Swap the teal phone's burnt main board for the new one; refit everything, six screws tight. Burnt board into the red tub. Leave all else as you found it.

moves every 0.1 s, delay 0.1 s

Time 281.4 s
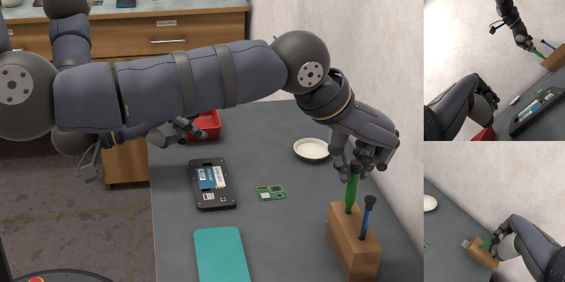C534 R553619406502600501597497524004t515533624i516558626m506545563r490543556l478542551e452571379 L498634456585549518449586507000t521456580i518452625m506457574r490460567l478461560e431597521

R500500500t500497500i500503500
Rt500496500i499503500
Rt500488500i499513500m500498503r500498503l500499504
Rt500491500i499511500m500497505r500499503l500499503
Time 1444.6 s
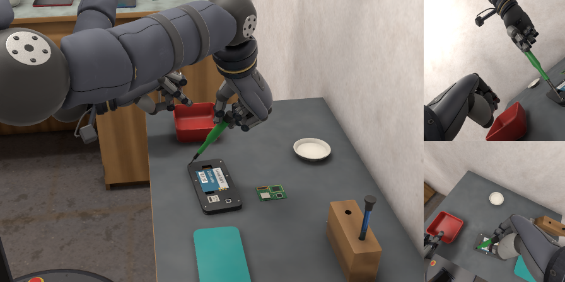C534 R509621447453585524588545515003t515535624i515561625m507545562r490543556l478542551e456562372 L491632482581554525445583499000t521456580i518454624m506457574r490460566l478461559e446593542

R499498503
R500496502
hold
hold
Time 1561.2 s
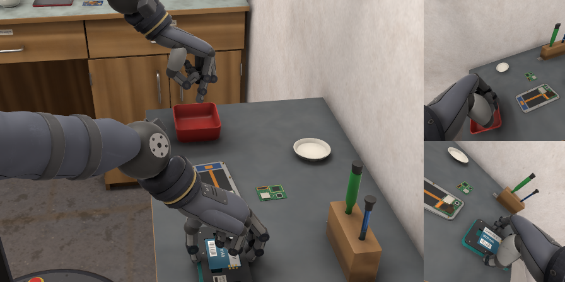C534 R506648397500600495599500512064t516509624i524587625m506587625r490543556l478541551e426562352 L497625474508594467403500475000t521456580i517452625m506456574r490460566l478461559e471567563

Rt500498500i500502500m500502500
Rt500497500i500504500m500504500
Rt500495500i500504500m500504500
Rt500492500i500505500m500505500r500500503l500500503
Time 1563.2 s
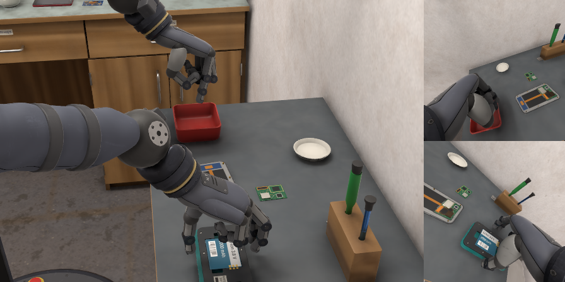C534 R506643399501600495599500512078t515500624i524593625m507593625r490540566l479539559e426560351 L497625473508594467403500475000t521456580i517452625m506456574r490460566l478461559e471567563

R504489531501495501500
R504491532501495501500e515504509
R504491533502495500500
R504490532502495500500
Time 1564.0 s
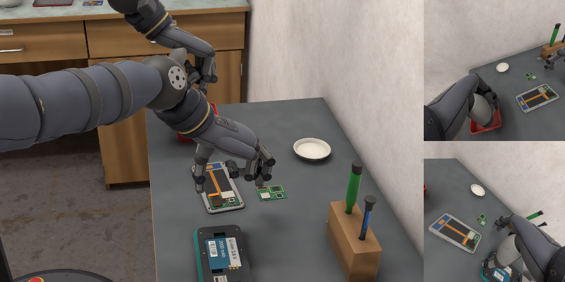C534 R510634423500600499597500525078t515500624i524593625m507593625r490540566l479539559e435564358 L497625474508594467403500475000t521456580i517452625m506456574r490460566l478461559e471567563

hold
hold
Lt507495504i499486503m500500505r500500501
Lt521479508i499452502m499490532r500501516l500501506
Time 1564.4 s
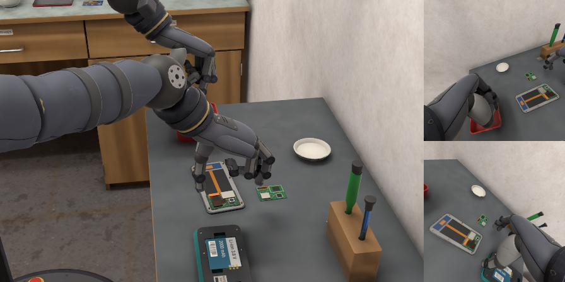C534 R510634423500600500597500525078t515500624i524593625m507593625r490540566l479539559e435564358 L497625473508594467403500475000t521456580i517452625m506456574r490460566l478461559e471567563

Lt530464506i502423487m497447551r497475548l497494529
Lt529456497i506423472m498402530r493423548l487458544
Lt516457483i509451473m499401497r493401519l479424525
Lt507472483i508477481m501438476r496421489l483424499
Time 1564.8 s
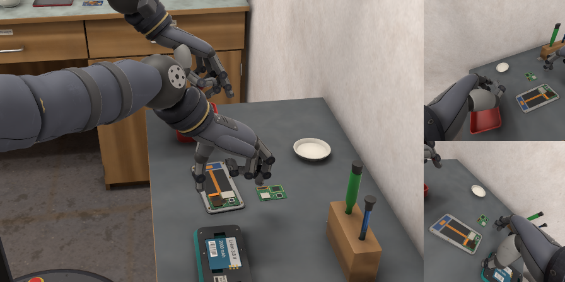C534 R510634423500600500597500525078t515500624i524593625m507593625r490540566l479539559e435564358 L497625473508594467403500475014t551424590i518381617m504410626r487439614l475455589e471567563

Lt495484487i505495495m501487491l495462490
Lt495497499i503504504m500508506r500490492l501491493
Lt496508509i502515513m500555522r501522513l502507504
Lt493516517i503519515m501597495r504577512l508542511
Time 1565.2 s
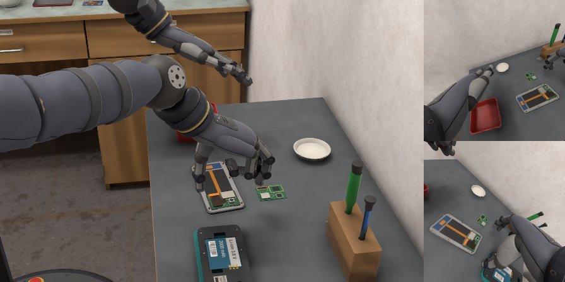C534 R510634423500600500597500525078t515500624i524593625m507593625r490540566l479539559e435564358 L497625473508594467403500475023t555395573i526360601m504355609r483360603l459386594e471567563

Lt484522518i502522514m501595455r507601474l516574488
Lt481517512m499556439r506575441l516568461
Lt485511506i500509505m499514457l514536454
Lt493503499i500506503m501500485
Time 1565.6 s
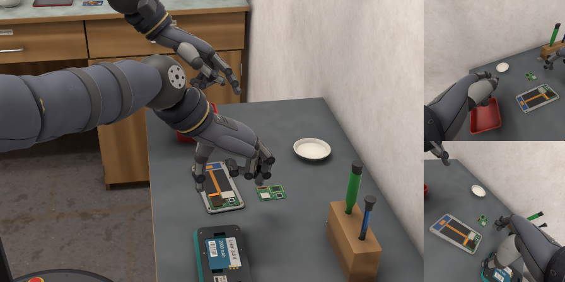C534 R510634423500600500597500525078t515500624i524593625m507593625r490540566l479539559e435564358 L497625473508594467403500475000t540416593i529384618m504460580r490461586l473457586e471567563

Lt498503501m500499495
Lr500500498l500500497
Rt500499500i499502500m499494499
Rt499495500i496506500m498473491 Ll500500498
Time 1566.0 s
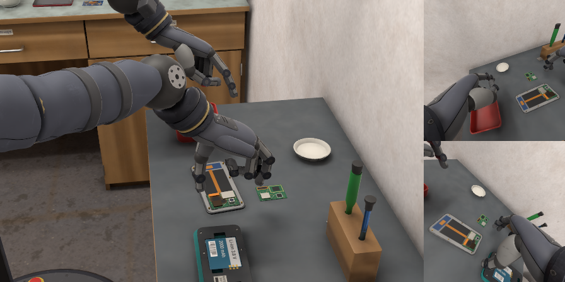C534 R510634423500600500597500525078t515500624i524593625m507593625r490540566l479539559e435564358 L497625473508594467403500475000t533421594i529390621m505460564r490462559l478464557e471567563

Rt499490499i493510499m499459473 Lt499501500
Rt500489499i493510499m500459460 Ll501500498
Ri497506499m500476461
Ri498503499m500491479 Ll500499499
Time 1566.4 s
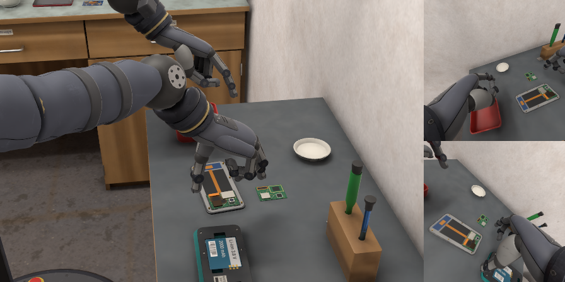C534 R510634423500600500597500525072t515491624i519603625m505553601r490540566l479539559e435564358 L497625473508594467403500475000t533422595i529390621m505459564r490462559l478464556e471567563

Ri498500500m501497492
Ri498500500m501499494
R500501500t500508501i499496501 L500500500500501500500
R500505503t500511501i500489501m500500496 L501503498500507498500
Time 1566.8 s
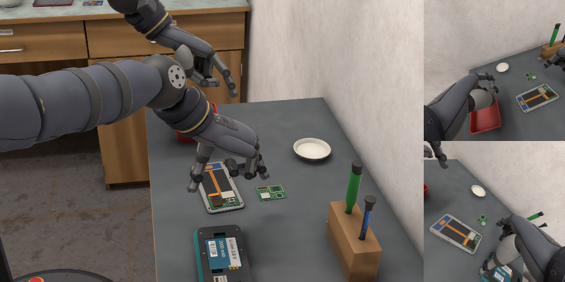C534 R510634423500600500597500525071t515488623i516605624m506543578r490540566l479539559e435564358 L497625473508594467403500475000t532422595i529390621m505459564r490462559l478463555e471567563

R501510506501500499500t500514501i500488501 L503505497501514495500
R502512507t500511497i500490500 L504507497501518494500
R502512507500500499500t500511491i500489490 L504507496501518494500e504490508
R502511508500500498500t501513483i500488485 L503507496501518494500
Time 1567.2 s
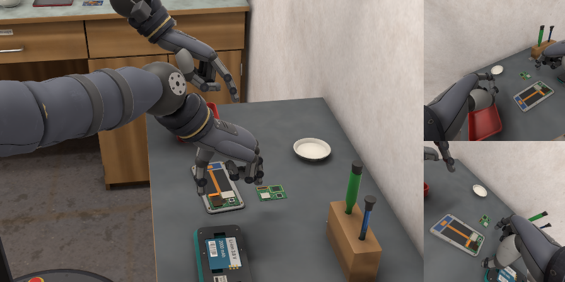C534 R510638426501600501597499525048t515504623i515591625m506543574r490540566l479539559e435568361 L498627472508594467400507496000t532422595i529390621m505459564r490462559l478463555e472564566

R502512506i500489483 L504506496501518494500
R501512506501500498500t501511490i501491490 L504506496501518494500
R501511506t500511496i501490496 L504506496501518494500
R501506505t500510498i501490499 L503507496501517495500e504491504
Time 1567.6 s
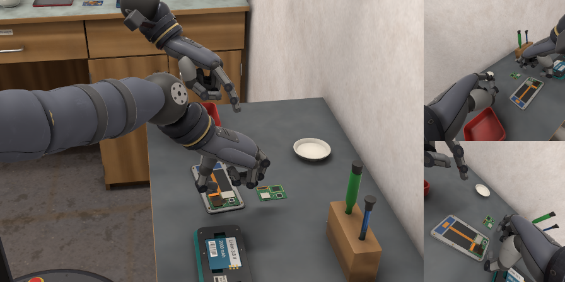C534 R511644429504600501597496525027t517518607i516576608m506543574r490540566l479539559e435571364 L500630470507594466404516523000t532422595i529390621m505459564r490462559l478463555e473561569

Rt501510499i502489500 L504506496500517495500e505491502
Rt501506500i501495500 L504506496500518494500e504492502
Rt501504500i501495500 L503506496501518494500
Rt500498500 L503506496501518494500
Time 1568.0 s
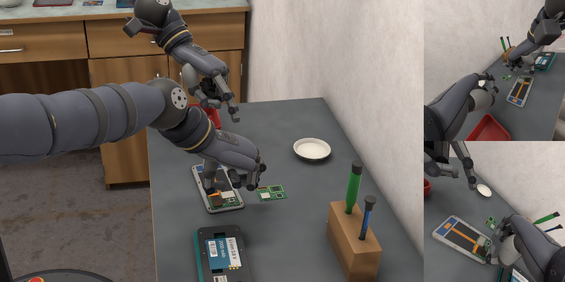C534 R512645429504600501597496525010t518529606i518565608m506543574r490540566l479539559e435572365 L501633468506594465415523547000t532422595i529390621m505459564r490462559l478463555e475557569

Rt500499500i500498500 L503507496501518494500
Rt500501500 L504506496501517494500
Rt500500499i500498499 L504506495501517495500
Rt500505498i501493497m500500498r500501498l500500499 L504506495501518495500
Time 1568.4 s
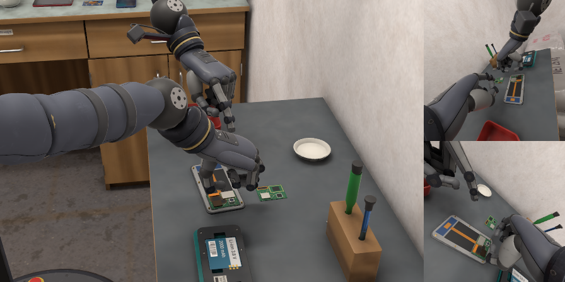C534 R511645429504600501597496525009t518529606i518563608m506543574r490540566l479539559e435572365 L503635466505594465433529568000t532422595i529390621m505459564r490462559l478463555e477556568

Rt500502499i500498499m500501500r500501500l500499500 L504507496501518494500
Rt500506499i500496499m500500498r500501498l500500499 L504506496501518494500
Rt500499502i499504502m500500501r500500501l500500501 L503506496501518494500
Rm500500501 L504506495500517494500
